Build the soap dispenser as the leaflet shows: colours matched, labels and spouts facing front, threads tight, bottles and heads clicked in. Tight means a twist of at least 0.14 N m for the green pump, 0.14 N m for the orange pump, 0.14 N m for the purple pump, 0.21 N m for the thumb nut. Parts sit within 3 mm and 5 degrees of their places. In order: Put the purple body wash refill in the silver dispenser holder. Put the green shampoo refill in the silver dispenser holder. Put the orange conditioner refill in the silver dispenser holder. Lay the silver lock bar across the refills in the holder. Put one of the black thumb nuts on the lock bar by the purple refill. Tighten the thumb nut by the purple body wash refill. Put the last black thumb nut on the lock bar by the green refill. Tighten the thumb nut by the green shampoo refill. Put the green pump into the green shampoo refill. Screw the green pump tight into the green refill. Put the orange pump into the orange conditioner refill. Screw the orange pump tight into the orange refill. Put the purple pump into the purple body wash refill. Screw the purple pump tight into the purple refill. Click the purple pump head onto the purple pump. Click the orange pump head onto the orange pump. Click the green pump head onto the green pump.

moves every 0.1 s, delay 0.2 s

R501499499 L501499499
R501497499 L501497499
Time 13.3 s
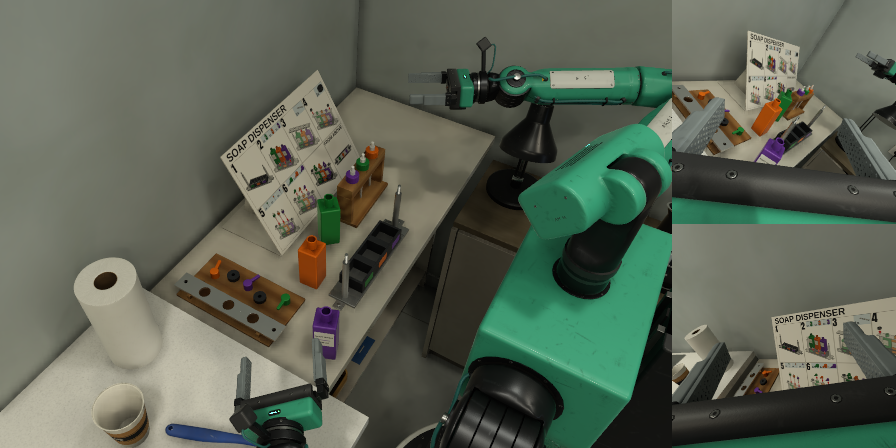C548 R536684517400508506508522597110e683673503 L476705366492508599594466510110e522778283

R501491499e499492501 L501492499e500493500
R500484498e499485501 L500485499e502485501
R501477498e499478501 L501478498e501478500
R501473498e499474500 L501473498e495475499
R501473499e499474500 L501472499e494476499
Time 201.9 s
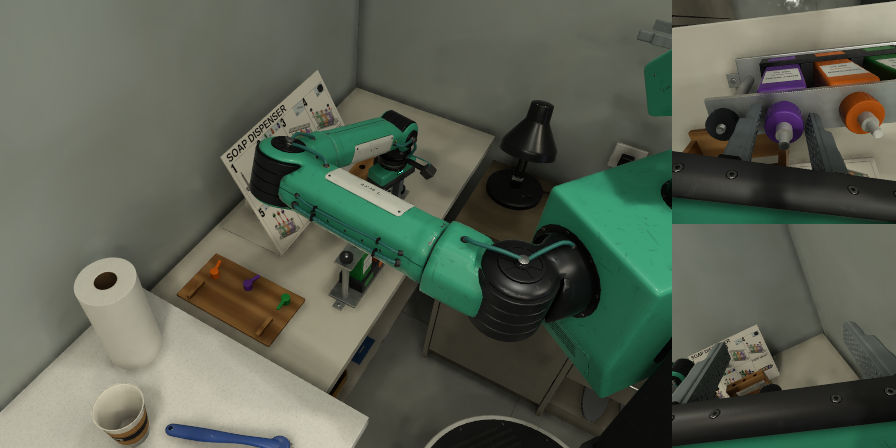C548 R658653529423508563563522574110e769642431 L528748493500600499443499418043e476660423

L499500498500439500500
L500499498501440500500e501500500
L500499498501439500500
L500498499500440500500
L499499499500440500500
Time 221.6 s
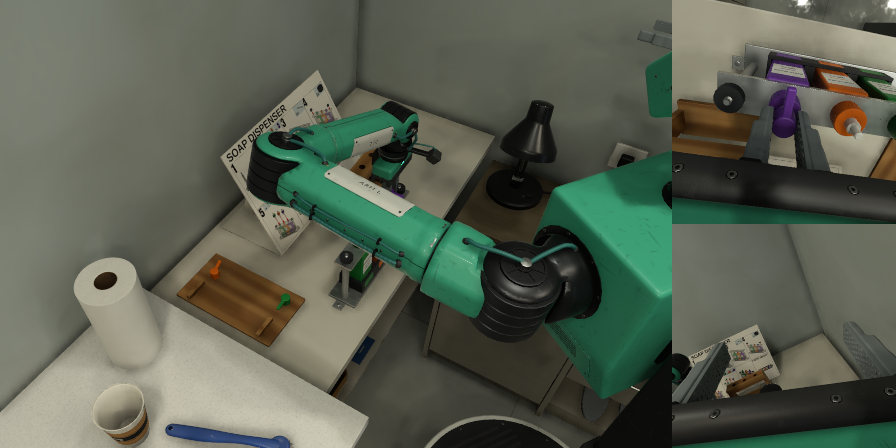C548 R658653529423507563563522574110e769642431 L528742493501600501449501414021e475657421

hold
L499500500500500500500
hold
hold
hold
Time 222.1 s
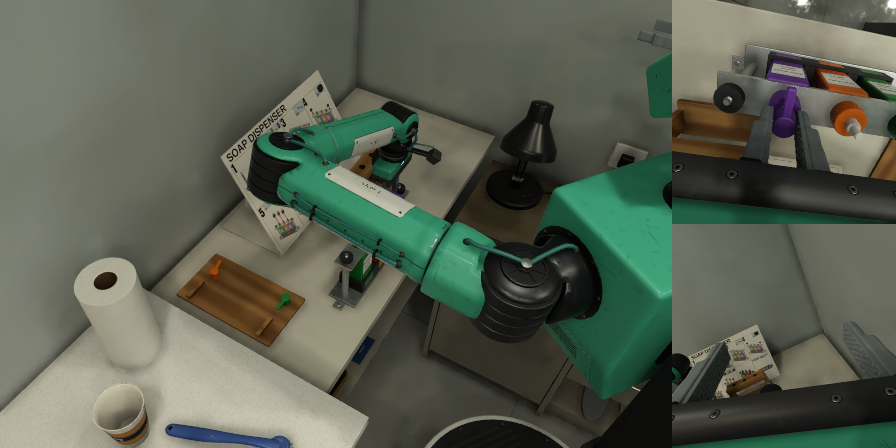C548 R658653529423508563563522574110e769643431 L528742493500600500449500414021e475657421

L500499498500500500500
hold
hold
hold
L500499499500500500513
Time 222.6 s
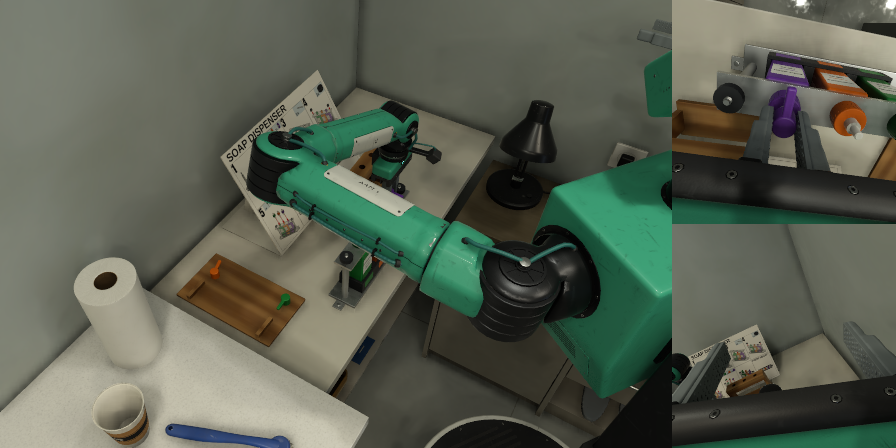C548 R658653529423508563563522574110e769642431 L528742493500600500449500414021e475657421

hold
hold
hold
hold
hold
hold
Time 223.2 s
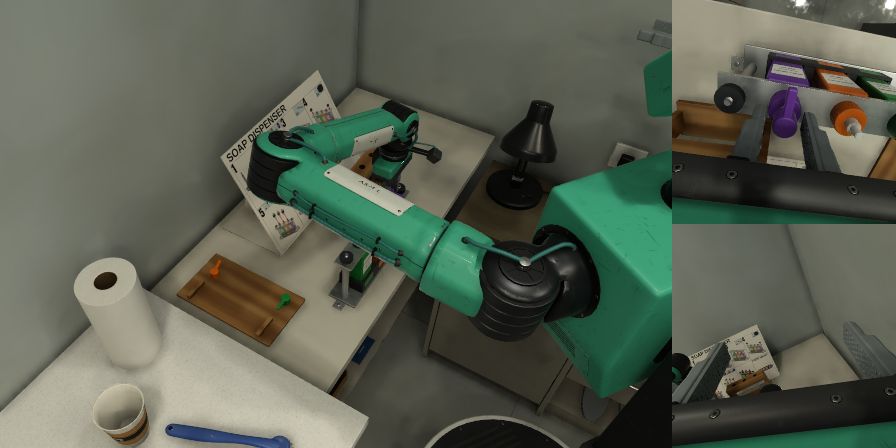C548 R658653529423508563563522574110e769642431 L529742493500600500449500414034e475657421

L499498498
L498490498
L495479497501499500500
L483466494501492500500
L468461490500484500500
L452476485500476500500
L441498482500471500503e481499463
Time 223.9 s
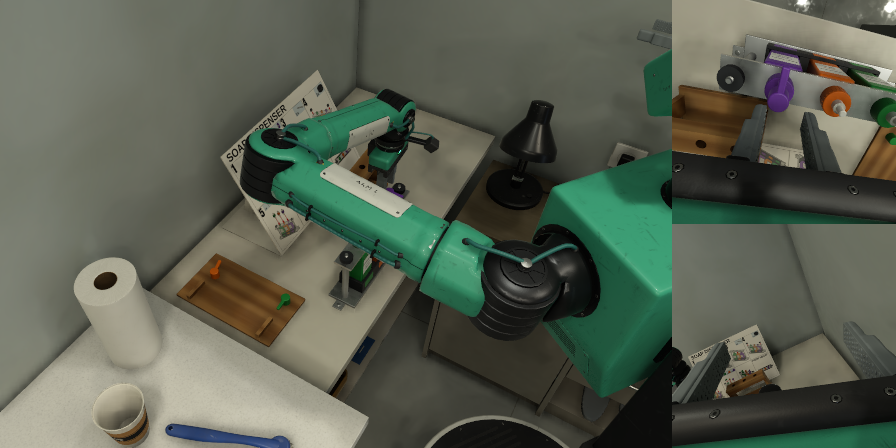C548 R658653529423508563563522574110e769642431 L522729491500600500459500409034e471651415

L436512481499468500500e483506465
L436515482500467500500e485506465
L437517481500468500500
L438516481500468500500
L438516481500468501500
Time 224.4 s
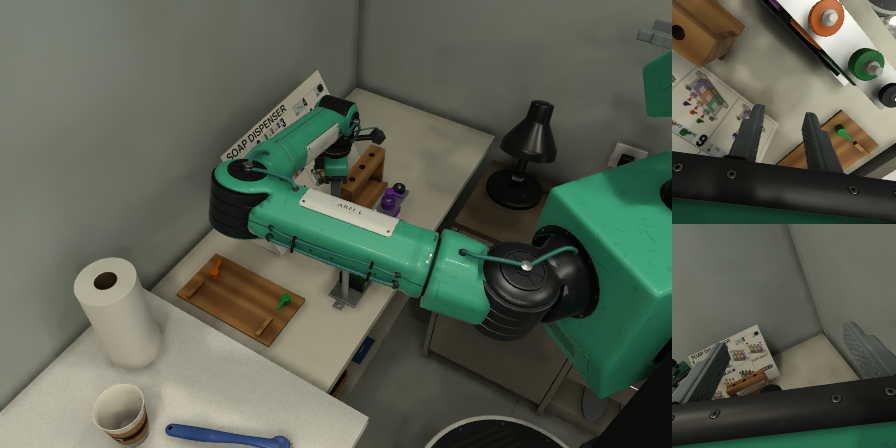C548 R658653529423508563563522574110e769643431 L490733482500600500513500401037e462653395

L438516481500468501503
L437517482500468500500e495508481
L437516482500468500500e497505486
L438516482500469501500
L439516482500469501500
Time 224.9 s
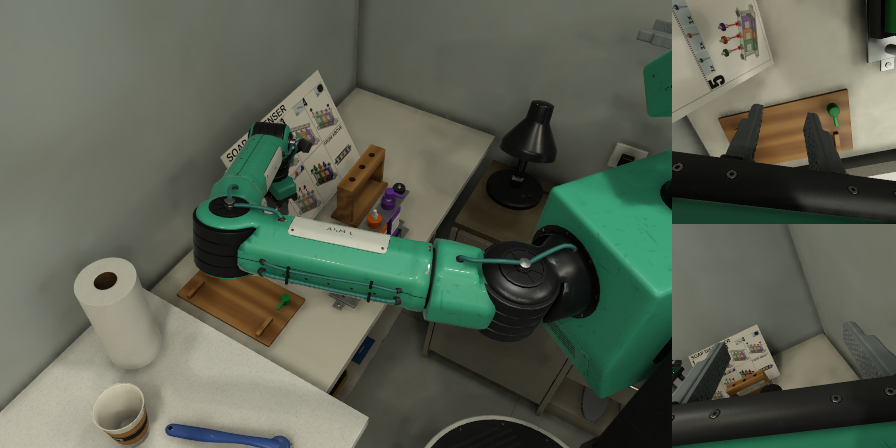C548 R658653529423508563563522574110e769642431 L457742472500600500566499425040e459658383

L440520482500469501500
L444527483500471501500
L455539487500477501500
L469547491500484500500
L485543495501492501500
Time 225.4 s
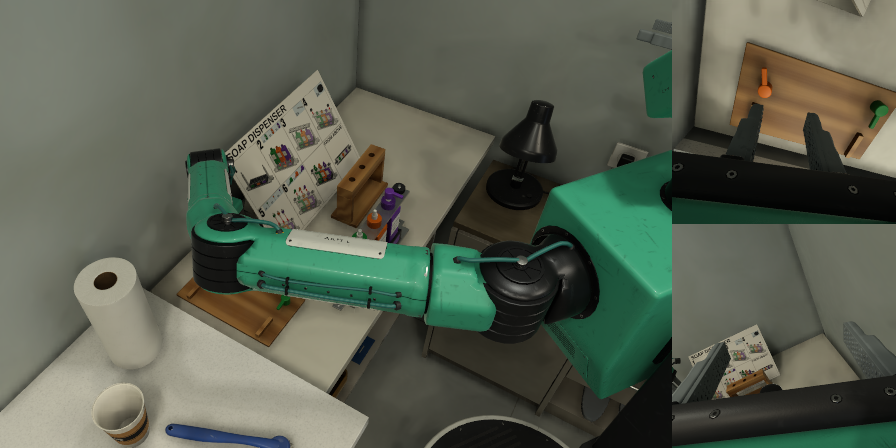C548 R658653529423508563563522574110e769642431 L428756463500600499595500468040e459665383

L496532499
L501517500e503506509
L502505500500500500500
hold
hold
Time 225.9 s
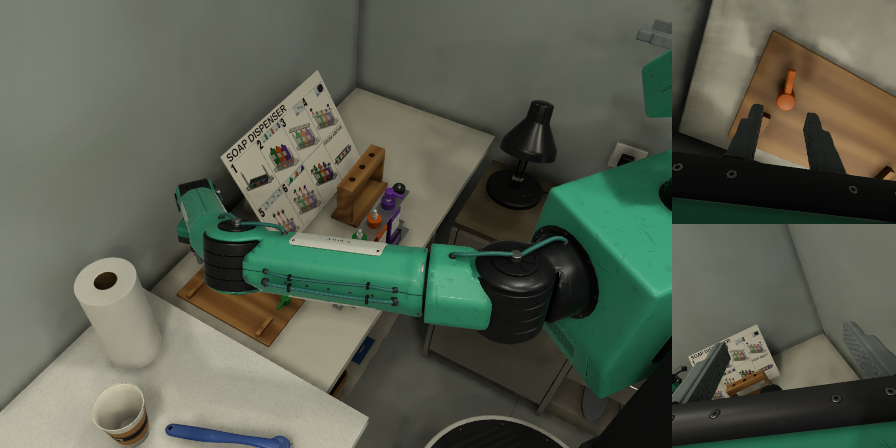C548 R658653529423508563563522574110e769643431 L424770462499600500597500475040e460672388

hold
hold
hold
L502499499
hold
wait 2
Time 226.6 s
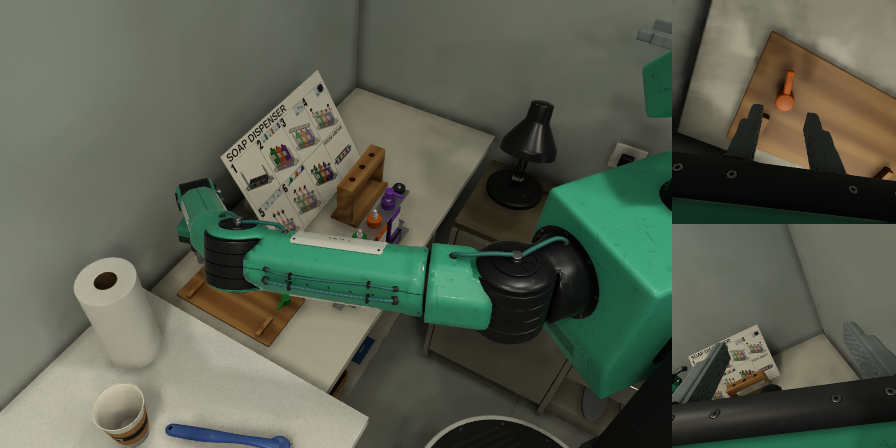C548 R658653529423508563563522574110e769643431 L424770463500600499597500475040e460672388

L500508499
L500518500
L501524500
L501522500
L501518498
L501513499
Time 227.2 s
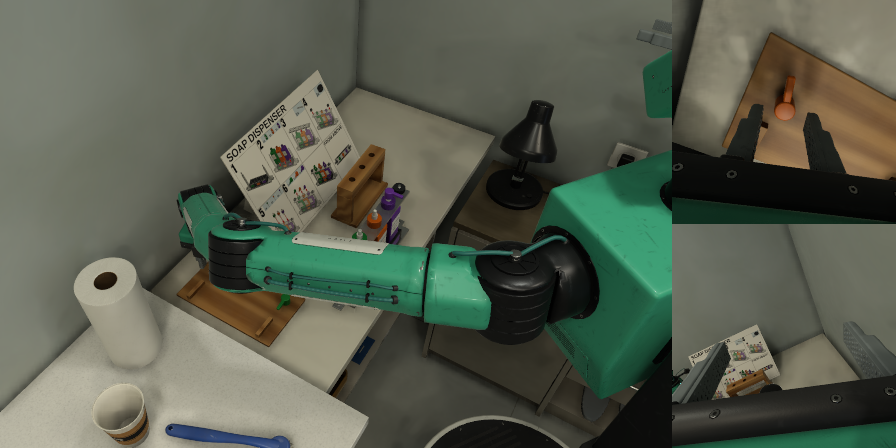C548 R658653529423508563563522574110e769643431 L424778463500600499597500475040e462677391

L500506499
hold
hold
L501499499500500499460
hold
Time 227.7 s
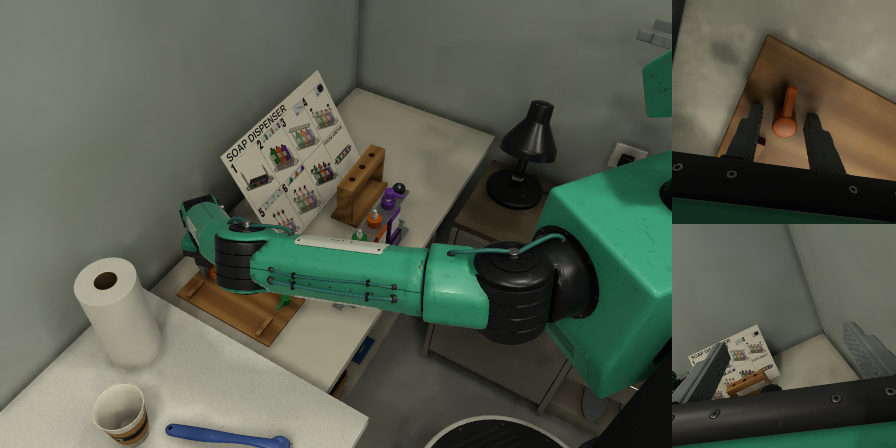C548 R658653529423508563563522574110e769643431 L424783463500600499597500475040e463679392

hold
hold
hold
hold
L500484499
L502468499500501500500
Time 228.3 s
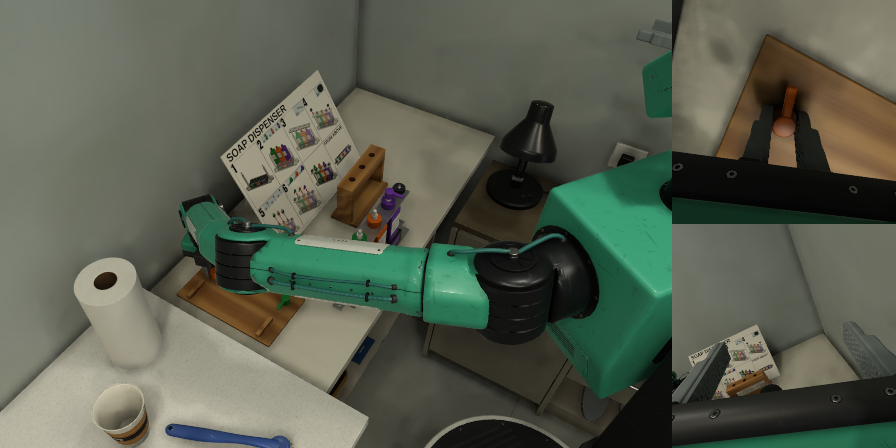C548 R658653529423508563563522574110e769643431 L424783463501600499597499475021e463679393

L509452500500505500500
L520445501500511500500
L534447504500519500500
L546455506500525500500e496474485
L555467508499530500500
